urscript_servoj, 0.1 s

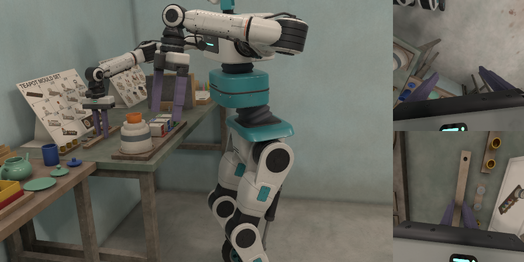R joints 79 22 -92 57 -96 79 -24, 590 -182 17, 0 0 -100, 86 -50 0, 23. L joints 137 83 -121 116 -88 93 -134, 406 421 233, 20 6 -98, -26 97 0, 128. Torso joints 366. Base. Camera 571 1492 496, -22 -93 -29, -97 24 -6
servoj([1.3745, 0.3851, -1.5986, 0.9990, -1.6677, 1.3855, -0.4173]) # right
rq_move(209) # right
servoj([2.3849, 1.4510, -2.1167, 2.0203, -1.5311, 1.6242, -2.3386]) # left
rq_move(0) # left
set_torso([0.366])
set_base([0.000, 0.000, 0.0000])

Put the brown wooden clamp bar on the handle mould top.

servoj([1.4153, 0.4012, -1.5864, 1.0365, -1.6529, 1.4295, -0.4003]) # right
rq_move(254) # right
set_base([0.000, 0.000, 0.0004])
